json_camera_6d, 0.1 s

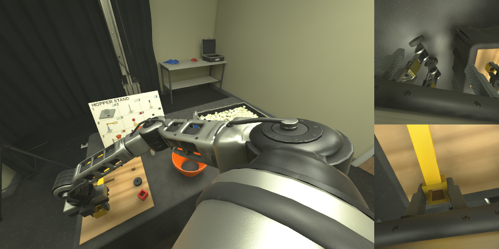R -336 332 484, 0 79 61, 89 -28 36, 36. L -376 334 74, 0 79 61, -20 -60 77, 110. Base. Camera 616, 0 -79 -61
{"right": {"position": [-0.336, 0.332, 0.484], "rotation": [-0.450, -0.546, 0.706, 0.893, -0.275, 0.356], "gripper": 0.036}, "left": {"position": [-0.376, 0.334, 0.074], "rotation": [-0.979, 0.123, -0.162, -0.203, -0.598, 0.775], "gripper": 0.110}, "base": [0.000, 0.000, 0.000]}

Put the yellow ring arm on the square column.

{"right": {"position": [-0.316, 0.290, 0.483], "rotation": [-0.355, -0.572, 0.740, 0.935, -0.217, 0.280], "gripper": 0.026}, "left": {"position": [-0.375, 0.334, 0.074], "rotation": [-0.979, 0.123, -0.162, -0.203, -0.598, 0.775], "gripper": 0.110}, "base": [0.000, 0.000, 0.000]}
